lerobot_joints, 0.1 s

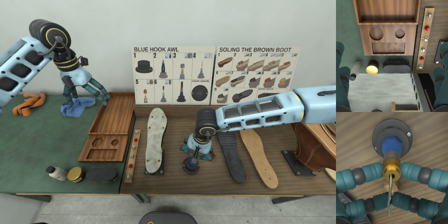R joints 105 35 -124 121 -92 62 -165, 369 -110 97, 0 0 -100, 37 93 0, 12, tips 19 -14 108, 19 14 108, -19 6 103, -19 -7 103. L joints 78 55 -58 92 -96 113 -56, 497 313 286, 0 0 -100, 0 -100 0, 112, tips 19 66 131, 19 -66 131, -19 -66 131, -19 66 131. Torso joints 726. Base. Camera 133 2 624, 67 1 -74, 2 -100 0
{"right_j1.pos": 104.9, "right_j2.pos": 34.9, "right_j3.pos": -123.7, "right_j4.pos": 120.8, "right_j5.pos": -92.3, "right_j6.pos": 62.3, "right_j7.pos": -165.1, "right_grip.pos": 11, "right_thumb_x.pos": 18.5, "right_thumb_y.pos": -14.0, "right_thumb_z.pos": 108.1, "right_index_x.pos": 18.6, "right_index_y.pos": 14.2, "right_index_z.pos": 108.2, "right_middle_x.pos": -18.6, "right_middle_y.pos": 6.4, "right_middle_z.pos": 103.2, "right_ring_x.pos": -18.6, "right_ring_y.pos": -6.5, "right_ring_z.pos": 103.2, "left_j1.pos": 78.3, "left_j2.pos": 55.2, "left_j3.pos": -57.7, "left_j4.pos": 92.5, "left_j5.pos": -96.1, "left_j6.pos": 112.8, "left_j7.pos": -55.8, "left_grip.pos": 100, "left_thumb_x.pos": 18.6, "left_thumb_y.pos": 66.1, "left_thumb_z.pos": 131.0, "left_index_x.pos": 18.6, "left_index_y.pos": -66.1, "left_index_z.pos": 131.0, "left_middle_x.pos": -18.6, "left_middle_y.pos": -66.1, "left_middle_z.pos": 131.0, "left_ring_x.pos": -18.6, "left_ring_y.pos": 66.2, "left_ring_z.pos": 131.0, "t1.pos": 725.9, "forward.pos": 0.0, "left.pos": 0.0, "turn_left.pos": 0.0}

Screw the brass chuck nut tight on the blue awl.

{"right_j1.pos": 104.6, "right_j2.pos": 36.8, "right_j3.pos": -123.6, "right_j4.pos": 122.6, "right_j5.pos": -93.3, "right_j6.pos": 63.1, "right_j7.pos": -137.1, "right_grip.pos": 0, "right_thumb_x.pos": 18.5, "right_thumb_y.pos": -6.5, "right_thumb_z.pos": 103.8, "right_index_x.pos": 18.6, "right_index_y.pos": 4.1, "right_index_z.pos": 101.8, "right_middle_x.pos": -18.6, "right_middle_y.pos": 4.6, "right_middle_z.pos": 103.3, "right_ring_x.pos": -18.6, "right_ring_y.pos": -4.8, "right_ring_z.pos": 102.9, "left_j1.pos": 78.3, "left_j2.pos": 55.2, "left_j3.pos": -57.7, "left_j4.pos": 92.5, "left_j5.pos": -96.1, "left_j6.pos": 112.8, "left_j7.pos": -55.8, "left_grip.pos": 100, "left_thumb_x.pos": 18.6, "left_thumb_y.pos": 66.1, "left_thumb_z.pos": 131.0, "left_index_x.pos": 18.6, "left_index_y.pos": -66.1, "left_index_z.pos": 131.0, "left_middle_x.pos": -18.6, "left_middle_y.pos": -66.1, "left_middle_z.pos": 131.0, "left_ring_x.pos": -18.6, "left_ring_y.pos": 66.2, "left_ring_z.pos": 131.0, "t1.pos": 726.0, "forward.pos": 0.0, "left.pos": 0.0, "turn_left.pos": 0.0}
